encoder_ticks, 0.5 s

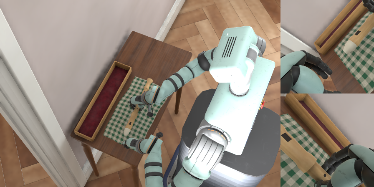R joints 33 14 -58 90 25 -90 93, 431 3 58, -1 1 -100, 100 5 -1, 19, tips 13 23 105, 18 54 106, 4 55 105. L joints 13 53 -50 128 27 -85 94, 348 206 99, 3 0 -100, -100 0 -3, 35, tips 12 -15 104, 18 -63 106, 4 -63 106. Torso joints 303. Base. Camera 7 743 1797, 23 -42 -88, -90 -44 -2
2423,2205,1390,3075,2334,1025,3102,19,13,23,105,18,54,106,4,55,105,2196,2648,1477,3501,2357,1084,3114,35,12,-15,104,18,-63,106,4,-63,106,303,0,0,2048

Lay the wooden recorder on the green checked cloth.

2423,2169,1356,2978,2276,1080,3144,4,14,35,102,17,44,103,4,52,104,2196,2648,1477,3501,2356,1085,3114,35,12,-15,105,18,-63,106,4,-62,105,303,0,0,2048
